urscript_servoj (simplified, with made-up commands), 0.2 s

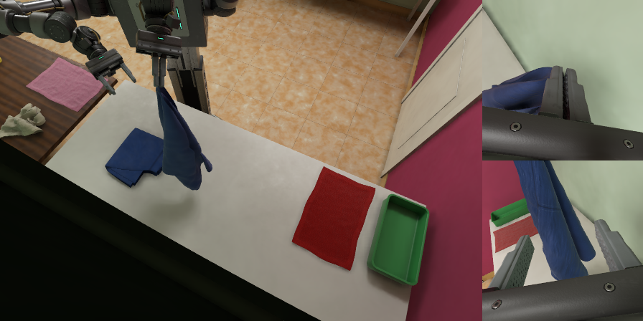R joints 112 44 -97 142 -34 -45 -48, 510 -78 583, 73 63 -26, 66 -76 0, 70. L joints 147 13 -117 97 -61 -4 20, 641 100 730, 85 -4 -53, 21 -89 40, 3. Torso joints 914. Base. Camera 1158 307 1272, -45 2 -89, 2 100 1
right: servoj([1.9552, 0.7742, -1.7007, 2.4702, -0.5864, -0.7777, -0.8451])
right: rq_move(94)
left: servoj([2.5609, 0.2207, -2.0405, 1.6955, -1.0617, -0.0715, 0.3518])
left: rq_move(248)
set_torso([0.914])
set_base([0.000, 0.000, 0.0000])

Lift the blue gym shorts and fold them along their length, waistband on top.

right: servoj([1.9710, 0.7522, -1.7183, 2.4733, -0.6116, -0.8135, -0.7979])
left: servoj([2.5489, 0.2121, -2.0375, 1.6895, -1.0505, -0.1024, 0.5190])
left: rq_move(251)
set_base([0.000, 0.000, 0.0001])
